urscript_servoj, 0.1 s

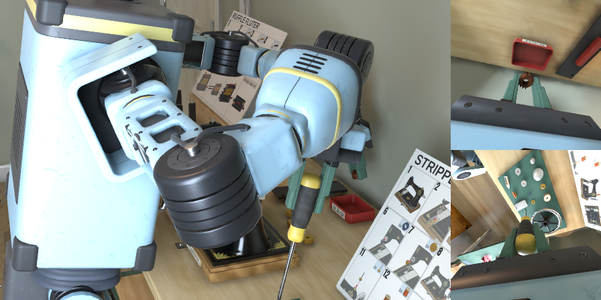R joints 121 95 -90 134 -69 115 -32, 216 -419 287, -22 -1 -97, 94 -26 -22, 29. L joints 91 11 -91 74 -114 77 -114, 570 29 111, 29 0 -96, 0 100 0, 26. Torso joints 503. Base. Camera -176 -1208 696, 31 88 -35, 94 -33 0
servoj([2.1062, 1.6574, -1.5788, 2.3333, -1.2031, 2.0015, -0.5509]) # right
rq_move(188) # right
servoj([1.5846, 0.1948, -1.5852, 1.2850, -1.9980, 1.3483, -1.9959]) # left
rq_move(195) # left
set_torso([0.503])
set_base([0.000, 0.000, 0.0000])

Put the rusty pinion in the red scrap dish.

servoj([2.1063, 1.6570, -1.5787, 2.3324, -1.2024, 2.0021, -0.5511]) # right
rq_move(255) # right
servoj([1.5777, 0.1927, -1.5859, 1.2749, -1.9930, 1.3449, -2.0036]) # left
rq_move(252) # left
